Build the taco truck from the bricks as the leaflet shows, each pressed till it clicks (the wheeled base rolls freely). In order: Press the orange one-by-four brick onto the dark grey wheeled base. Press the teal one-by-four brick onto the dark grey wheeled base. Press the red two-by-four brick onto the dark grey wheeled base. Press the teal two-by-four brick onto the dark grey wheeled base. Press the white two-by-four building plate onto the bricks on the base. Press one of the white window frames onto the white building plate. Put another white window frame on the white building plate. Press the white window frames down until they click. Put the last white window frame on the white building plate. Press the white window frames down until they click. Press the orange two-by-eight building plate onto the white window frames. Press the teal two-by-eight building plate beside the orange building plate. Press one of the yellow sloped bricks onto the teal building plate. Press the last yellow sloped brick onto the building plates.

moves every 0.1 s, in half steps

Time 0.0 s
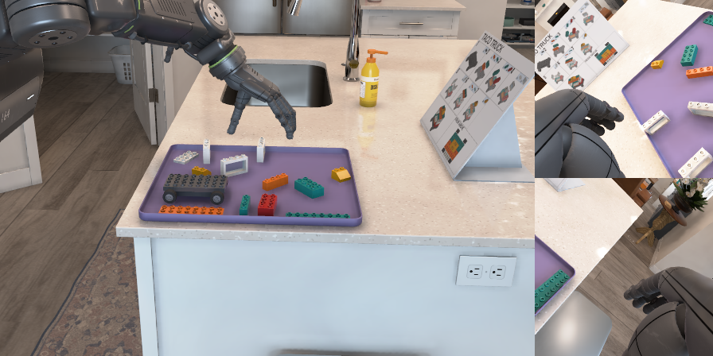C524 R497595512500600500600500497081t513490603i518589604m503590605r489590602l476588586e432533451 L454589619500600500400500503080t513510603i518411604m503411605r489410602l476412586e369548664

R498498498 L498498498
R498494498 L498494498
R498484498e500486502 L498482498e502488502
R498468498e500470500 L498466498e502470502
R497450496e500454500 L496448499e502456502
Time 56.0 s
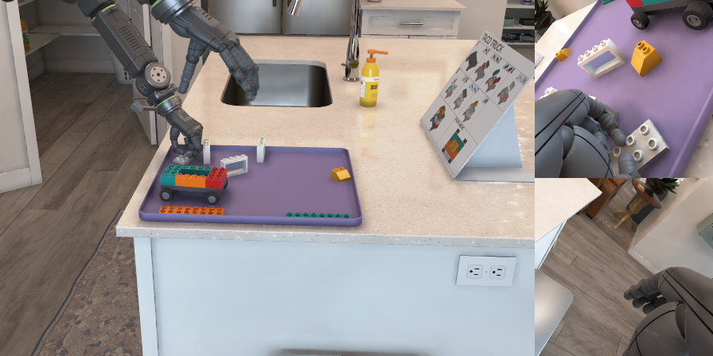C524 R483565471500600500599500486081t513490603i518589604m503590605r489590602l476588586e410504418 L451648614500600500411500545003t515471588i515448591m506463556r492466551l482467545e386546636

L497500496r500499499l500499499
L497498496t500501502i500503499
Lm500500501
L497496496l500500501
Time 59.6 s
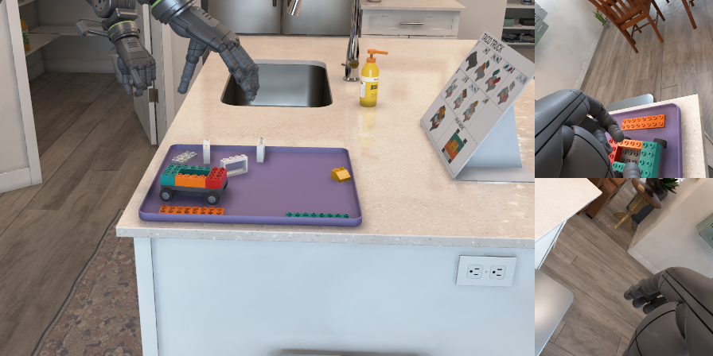C524 R483565471500600500599500486081t513490603i518589604m503590605r489590602l476588586e411504418 L431598574501600500443500582013t515479591i514442592m506463562r492466556l482467550e367523638

hold
L504514514500492500500t500498500i500502500
L513530530500484500500t500497499i500502499r500500499
L524554553500478500500t500499500i500502500r499500500
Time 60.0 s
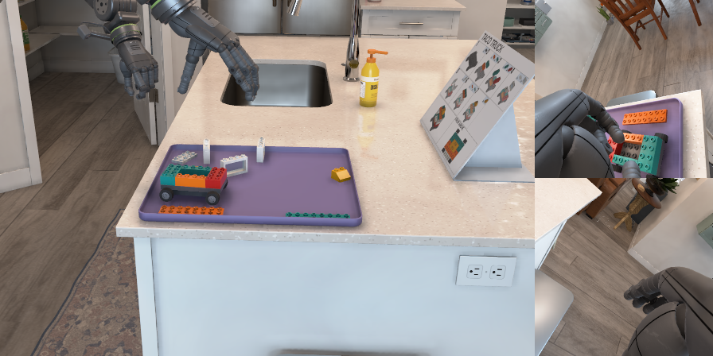C524 R483565471500600500599500486081t513490603i518589604m503590605r489590602l476588586e410504418 L431600575500600500441500580011t515477591i514444591m506463562r492466556l482467550e367523638

L535570570500474500500t500498499i500502499r500500499
L539580581500474500500m500500498r500500498l500500498
L542584587502474500500t500501500i500500501m500500501r501500500l500500501
L540588589502474500500i500499501r500500501l500500501
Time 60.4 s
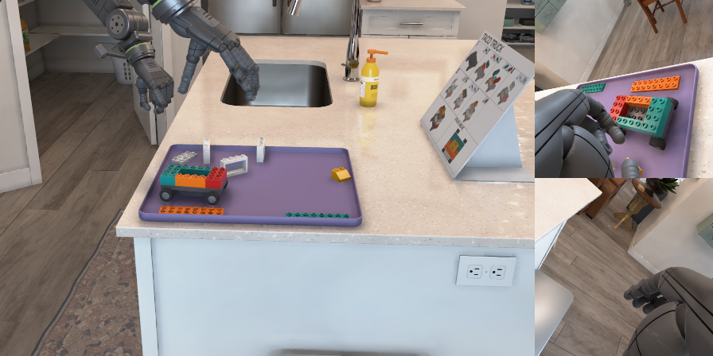C524 R483565471500600500599500486081t513490603i518589604m503590605r489590602l476588586e410504418 L438613589500600499429500570009t515476590i514445591m506463562r492466554l482467550e371526638

L540588589502474500500t500501501l500500501
L540590589502474500500
L542588589502476500500
L539586585502476498500
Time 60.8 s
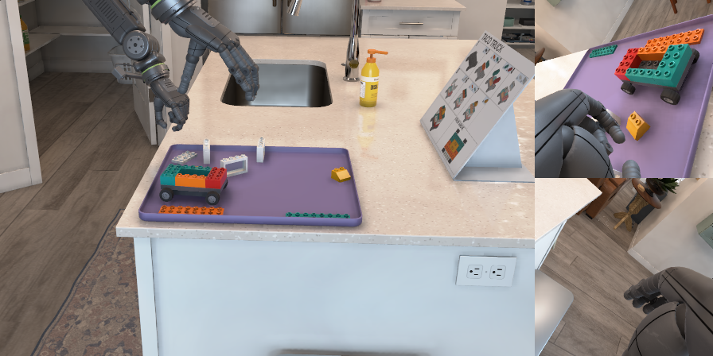C524 R483565471500600500599500486081t513490603i518589604m503590605r489590602l476588586e410504418 L444626601499600499421500561010t515477591i515444592m506463563r492466556l482467550e376533638

L536582577502476498500
L530572564502476498500
L522558549504478499500
L513538530
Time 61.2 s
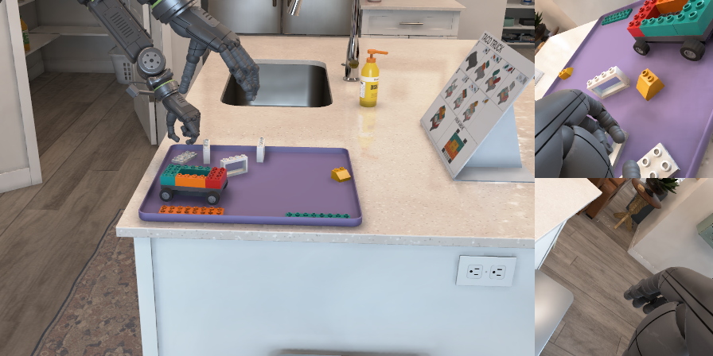C524 R483565471500600500599500486081t513490603i518589604m503590605r489590602l476588586e410504418 L450638611500600499414500551010t515477591i515444592m506463563r492466556l482467550e382540637

hold
hold
hold
hold
hold
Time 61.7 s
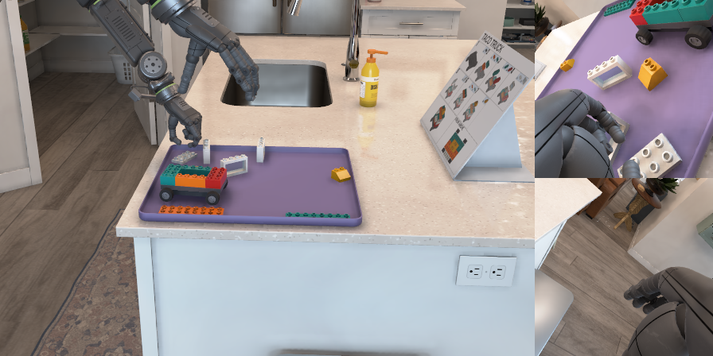C524 R483565471500600500599500486081t513490603i518589604m503590605r489590602l476588586e410504418 L451641614500600500412500548010t515477591i515444592m506463563r492466556l482467550e383541637

L498498498502512498500i500501500
L498498498504526497500
L497498496507542493500
L497498496509556491500
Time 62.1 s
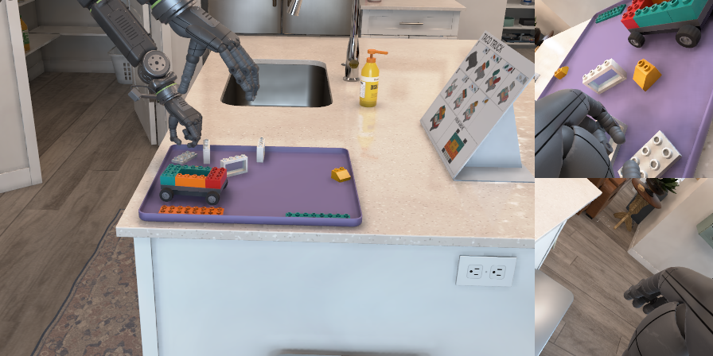C524 R483565471500600500599500486081t513490603i518589604m503590605r489590602l476588586e410504418 L451641614500600502416499554010t515477591i515445592m506463563r492466556l482467550e383542637

L497498494510568488500
L497498494512580486500
L495498497512586484500
L495500497509588482500
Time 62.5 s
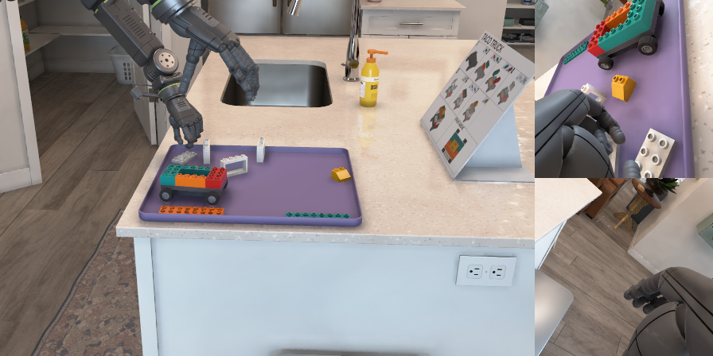C524 R483565471500600500599500486081t513490603i518589604m503590605r489590602l476588586e410504418 L451641613508599506442500581010t515477591i515445592m506463563r492466556l482467550e385543636

L495500497507590481500
L495500497505590481500
L496498499503590479500
L496500501501588480500
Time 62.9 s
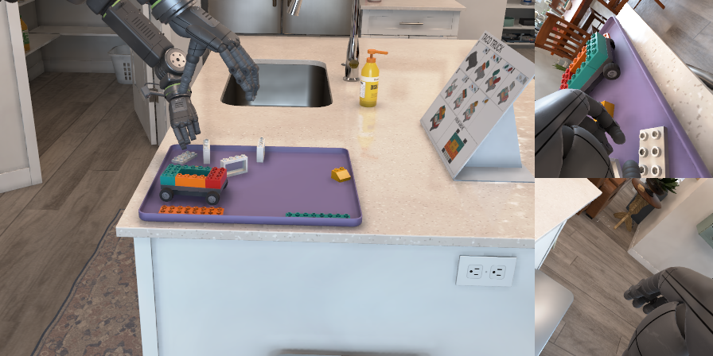C524 R483565471500600500599500486081t513490603i518589604m503590605r489590602l476588586e410504418 L451641613522598502493500600010t515477591i515445592m506463563r492466556l482467550e389547635

L496500501497582482500e536522484
L496500501496574484500
L498498500496564486500
L498498500497550490500
